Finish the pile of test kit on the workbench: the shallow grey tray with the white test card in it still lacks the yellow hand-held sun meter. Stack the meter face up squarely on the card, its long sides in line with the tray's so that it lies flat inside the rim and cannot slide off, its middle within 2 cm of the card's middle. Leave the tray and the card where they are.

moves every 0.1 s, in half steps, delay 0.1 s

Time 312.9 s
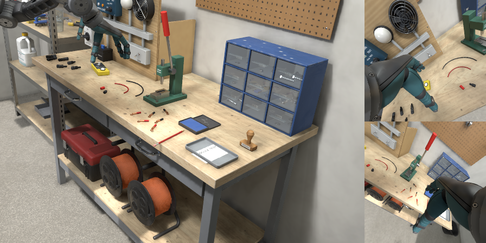C527 R443595550499600500575501566096t515488623i521606624m504606625r487607622e373483498 L400609676500600500424500434096t515512623i521394624m504394625r487393622e301594691

hold
L501508516500502500500
L501518540500504500500
L500532569500508500500
L500542586500510500500
L499550598500514500500
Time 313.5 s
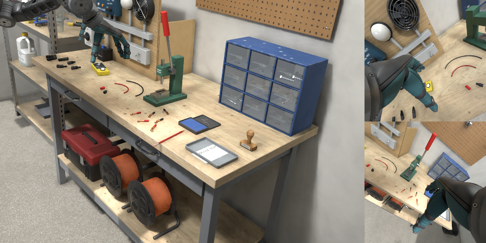C527 R443595550499600500575501566096t515488623i521606624m504606625r487607622e373483498 L400614686500600500422500438096t515512623i521394624m504394625r487393622e298594694

L500556599500516500500
L501562597500516500500
L500568592500516500500
L499574583500516500500
L499578573501514498500
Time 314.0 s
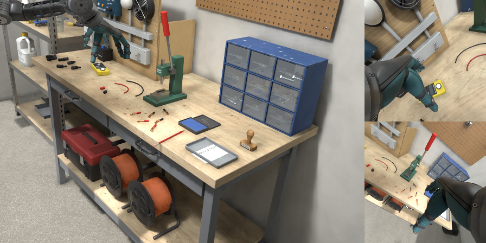C527 R443595550499600500575501566096t515488623i521606624m504606625r487607622e373483498 L401629710500600500414499449096t515512623i521394624m504394625r487393622e290593700

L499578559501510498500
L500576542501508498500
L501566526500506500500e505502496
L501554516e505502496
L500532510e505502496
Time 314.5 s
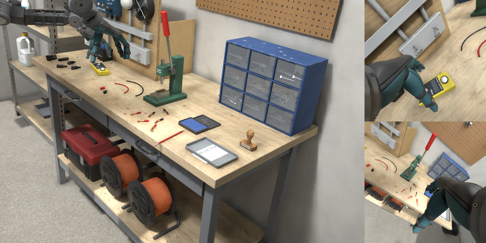C527 R443595550499600500575501566096t515488623i521606624m504606625r487607622e373483498 L401648722500600500410499456096t515512623i521394624m504394625r487393622e289594700

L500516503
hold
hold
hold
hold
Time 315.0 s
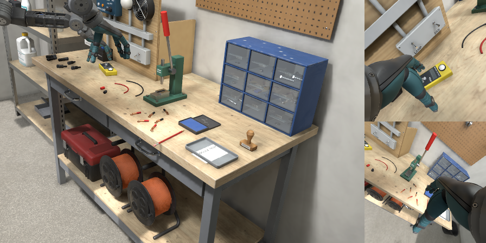C527 R443595550499600500575501566096t515488623i521606624m504606625r487607622e373483498 L401651723500600500410500456096t515512623i521394624m504394625r487393622e289594699

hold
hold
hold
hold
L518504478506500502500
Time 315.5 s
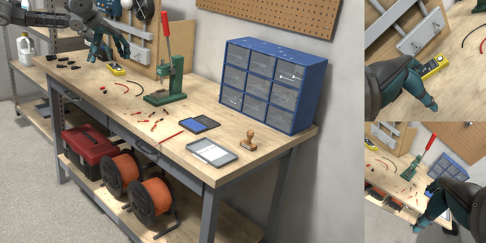C527 R443595550499600500575501566096t515488623i521606624m504606625r487607622e373483498 L401651723500600500410500456096t515512623i521394624m504394625r487393622e289594699

L539508456511500505500
L566510436517498507500
L576512439520498510500
L578512453517500507500
L573512474511500505500
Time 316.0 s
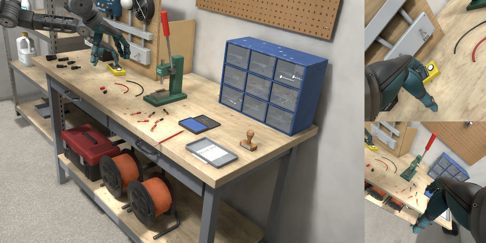C527 R443595550499600500575501566096t515488623i521606624m504606625r487607622e373483498 L414653711494599512410500455096t515512623i521394624m504394625r487393622e302594691

L561508494506500502500
L546506504
L525504506
L509502504
hold
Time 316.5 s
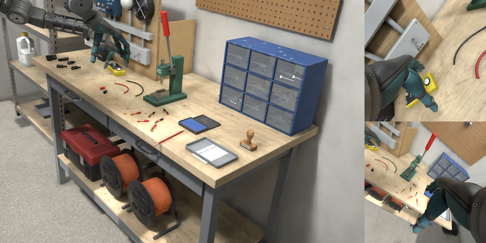C527 R443595550499600500575501566096t515488623i521606624m504606625r487607622e373483498 L426655710493599515410500455096t515512623i521394624m504394625r487393622e319586681

hold
L500498500
R500504500
R500514500e500514500 Le497510508
R500524500e498524499 Le493522513
R500530500e497534500 Le491532516
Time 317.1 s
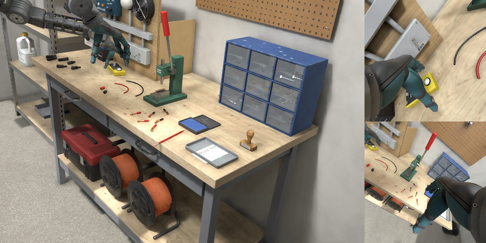C527 R443596550499600500575501566096t515488623i521606624m504606625r487607622e373483498 L426655710493599515410500456096t515512623i521394624m504394625r487393622e319587682

R500532500e497534500 Le492532514
R500536500e497538500 Le495534514
R500538500e500538500 Le495534514
R500536500e500536500 Le496532512
R500530500e500530500 Le499526509
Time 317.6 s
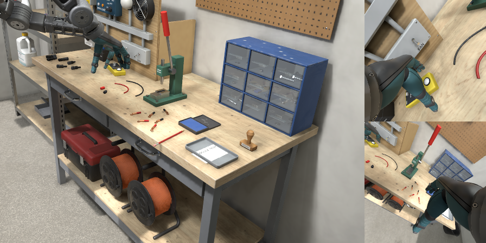C527 R443605550499600500575501566096t515488623i521606624m504606625r487607622e373493498 L426655710493599515410500455096t515512623i521394624m504394625r487393622e317595686

R500522500e500524500 Le500520507
R500514500e499514502 L500502500
L500502500
hold
hold
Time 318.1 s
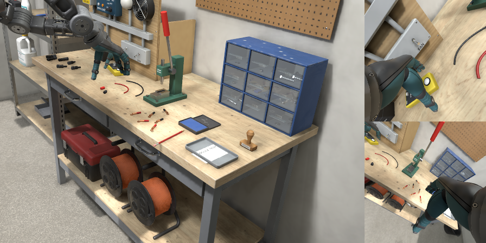C527 R443610550499600500575501566096t515488623i521606624m504606625r487607622e373498498 L426655710493599516410500456096t515512623i521394624m504394625r487393622e316600687

hold
L504522505502498501500t500496501i500504501m500505500r500505500
L509540509
L510542510t500496501i500507501m500505500r500505500
L507530510t500494500i500506500m500505500r500505500
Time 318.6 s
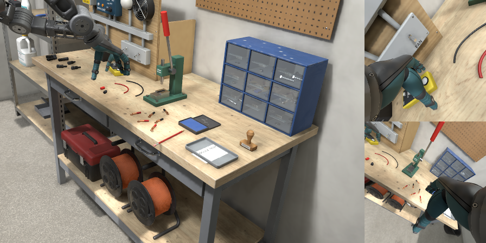C527 R443610550499600500575501566096t515488623i521606624m504606625r487607622e373498498 L427660711492598516411500455095t515508624i521399625m504398625r488398622e318599685

L505520511500500500500t500494500i500505500m500505500r500505500
L503510507t500495500i500504500m500505500r500505500
L503504502t500495500i500505500m500505500r500505500
L504502501t500494500m500505500r500505500e506488502
Li500504500m500505500r500505500e506486505
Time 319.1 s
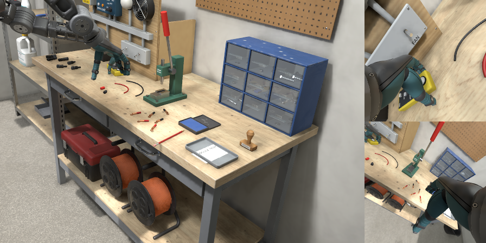C527 R443610550499600500575501566096t515488623i521606624m504606625r487607622e373498498 L428664713492598516411500455078t515500624i521408625m504406625r488406622e321598683

L502500504t500495500i500505500m500505500r500505500
Lt500495500i500505500m500505500r500505500
Lt500495500i500505500m500505500r500505500
Lt500495500i500505500m500505500r500505500
Lt500495500i500505500m500505500r500505500
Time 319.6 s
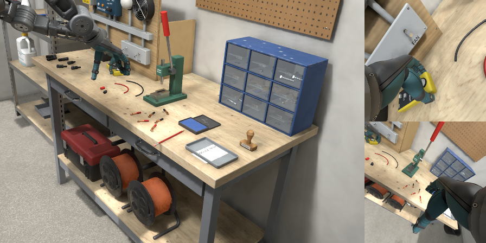C527 R443610550499600500575501566096t515488623i521606624m504606625r487607622e373497498 L428664713492598516411500455063t515492624i521415625m504414625r488413622e322596683

L497498498t499500500i500501500m500501500r499500500
L490498493t500492500i500503500m500501500r500501500
L478500489t500483499i500507500m500503500r500502500
L467500484t501477498i500511499m500505499
L458500480t501479498m500506499r500503500
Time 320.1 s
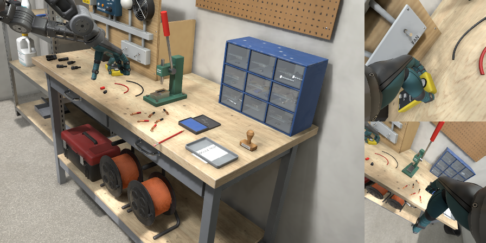C527 R443610550499600500575501566096t515488623i521606624m504606625r487607622e373497498 L425664712492598516411500455060t515490624i521416626m504415626r487414622e319598685

L456500478i500513499m500508499
L462500480t501479497
L473500486e471512516
L486500492i499512499m500507499r500504500
hold
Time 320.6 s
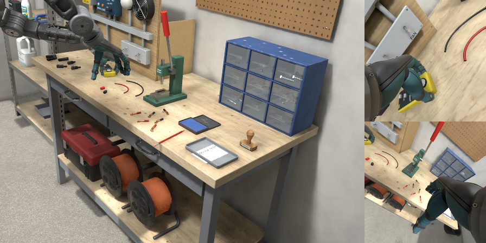C527 R443610550499600500575501566096t515488623i521606624m504606625r487607622e373497498 L416664707492598516411500455059t515490624i521417625m504416625r487415622e308605690

hold
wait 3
Lt500489500i500506500m500503500r500502500
Lt499500500i500501500m500501500r500499500
Lt500502500i500498500m500498500r500498500
Lt500503500i500496500m500496500r500496500
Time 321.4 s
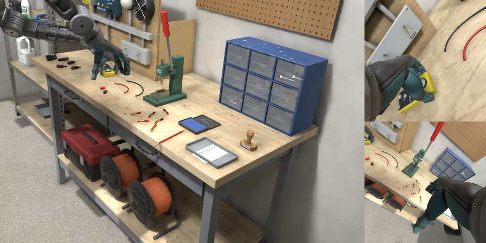C527 R443610550499600500575501566096t515488623i521606624m504606625r487607622e373497498 L416664707492598516411500455061t515492625i521416625m504415626r487414622e307605691

Lt500509500i500490500m500490500r500491500
Li500492500m500493500r500493500
Lt500505500
hold
L499500502497502500500t500499500
L495498504494504498500
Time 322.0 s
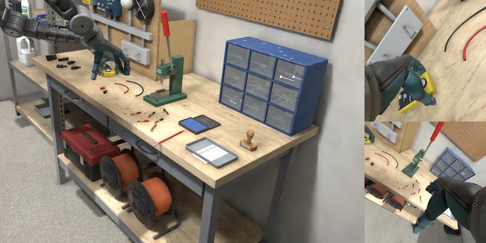C527 R443610550499600500575501566096t515488623i521606624m504606625r487607622e373497498 L416664707492598516411500455079t515501625i521406626m504407626r487406622e307605691

L489498515491504496500
L483500530487504493500
L480500542486502492500
L476500547486500492500
L478500541487500493500
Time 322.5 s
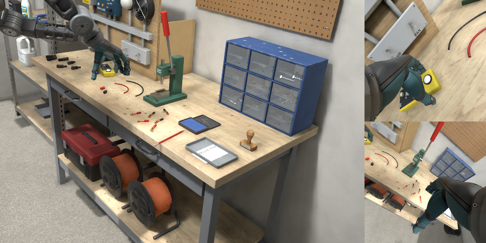C527 R443610550499600500575501566096t515488623i521606624m504606625r487607622e373498498 L413663712496600508410500457078t515500625i521406626m504407626r487406622e302605695

L485500531489500495500
L492500521492500497500
hold
hold
hold
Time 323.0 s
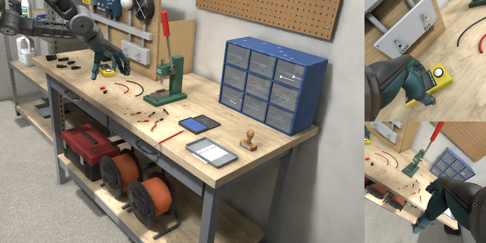C527 R443610550499600500575501566096t515488623i521606624m504606625r487607622e373498498 L410663719500600500410500457078t515500625i521406626m504407626r487406622e298605698

L498502499t500496500i500504500m500505500r501505500
hold
Lt500496500i500504500m500505500
Lt500496500i500504500m500505500r500505500
Lt500496500i500504500m500505500
Lt500496500i500504500m500500499r500505500
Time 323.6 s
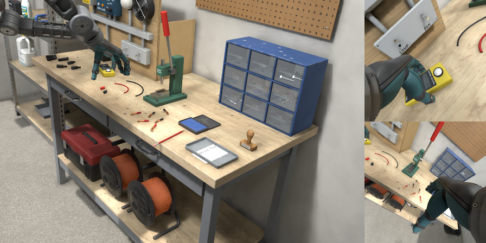C527 R443610550499600500575501566096t515488623i521606624m504606625r487607622e373497498 L410664719500600500410500457068t515495625i521412625m504412626r488412622e298605698

Lt500496500i500504500m500498500r500505500
Lt500496500i500504500m500498500r500505500
Lt499500500i501500500m500501500r499500500
Lt500492500i500503500m500503500r500501500
L498498499t500484499i500508500m500505500r500502500
